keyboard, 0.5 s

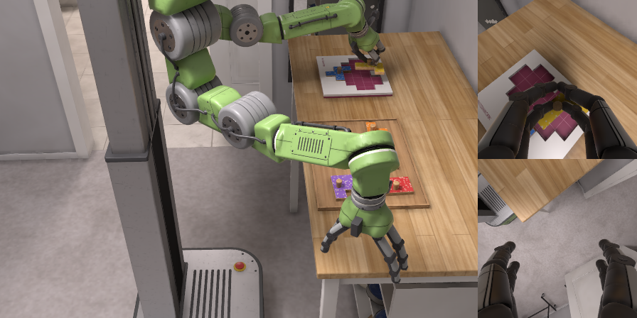R 206 855 742, 4 100 0, 82 -3 -57, 126, tips 18 -74 147, 18 74 147, -18 74 147, -18 -74 147. L 393 926 1646, 41 82 39, 68 0 -73, 0, tips 18 6 146, 18 -7 146, -18 -12 147, -18 13 147. Base. Camera 1923, -3 63 78, 100 4 0

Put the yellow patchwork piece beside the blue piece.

L> f11 w7 q4
